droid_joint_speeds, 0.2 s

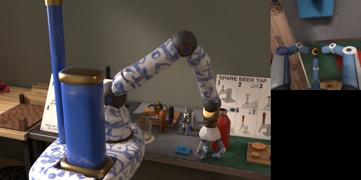R joints 79 46 25 115 -41 28 9, 273 -350 4, 0 0 -100, 84 -54 -1, 36, tips 0 -26 132, 22 13 132, -22 13 133. Torso joints 582. Base. Camera -1066 -548 786, 87 35 -34, 37 -93 -1

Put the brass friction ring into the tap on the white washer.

[-0.03, 0.03, -0.03, -0.01, -0.02, -0.04, 0.02, 0.75, 0.000, 0.000, 0.000, 0.000, 0.000, 0.000, 0.000, 0.000, 0.000, 0.000, 0.000, 0.000, 0.00]
